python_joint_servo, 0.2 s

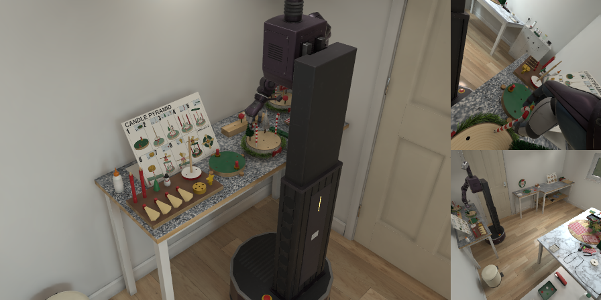R joints 32 48 -86 114 55 -38 -26, 260 -50 949, -3 0 -100, 1 100 0, 19, tips 13 17 104, 13 59 106, 6 37 56, -8 35 50, -18 34 45. Torso joints 910. Base. Camera -874 1145 1949, 61 -55 -57, -67 -74 -1
arm.servo_j([0.564, 0.837, -1.506, 1.990, 0.964, -0.655, -0.455])
arm.gripper.move(0.019)
arm.move_thumb(0.013, 0.017, 0.104)
arm.move_index(0.013, 0.059, 0.106)
arm.move_middle(0.006, 0.037, 0.056)
arm.move_ring(-0.008, 0.035, 0.050)
arm.move_little(-0.018, 0.034, 0.045)
torso.move(0.910)
base.move(0.000, 0.000, 0.000)

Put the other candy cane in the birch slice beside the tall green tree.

arm.servo_j([0.558, 0.828, -1.511, 1.966, 0.966, -0.642, -0.467])
arm.gripper.move(0.004)
arm.move_thumb(0.013, 0.023, 0.103)
arm.move_index(0.013, 0.053, 0.104)
arm.move_ring(-0.008, 0.034, 0.050)
arm.move_little(-0.018, 0.034, 0.044)
